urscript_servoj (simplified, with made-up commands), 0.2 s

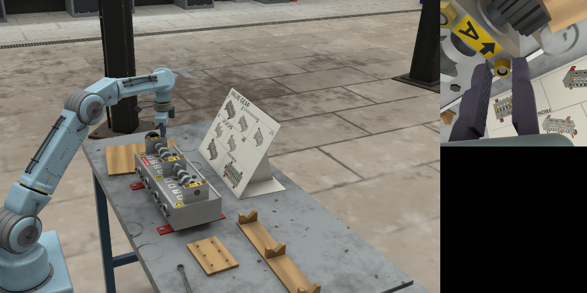R joints -30 41 -7 56 -27 102 19, 611 280 185, -1 0 -100, 44 90 -1, 20. Torso joints 439. Base. Camera 83 -1295 922, 39 81 -43, 90 -43 1
servoj([-0.5269, 0.7119, -0.1236, 0.9692, -0.4696, 1.7732, 0.3354])
rq_move(183)
set_torso([0.439])
set_base([0.000, 0.000, 0.0000])

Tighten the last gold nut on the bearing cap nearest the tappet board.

servoj([-0.4846, 0.6974, -0.0173, 0.9924, -0.5339, 1.7547, -0.0903])
set_base([0.000, 0.000, -0.0001])
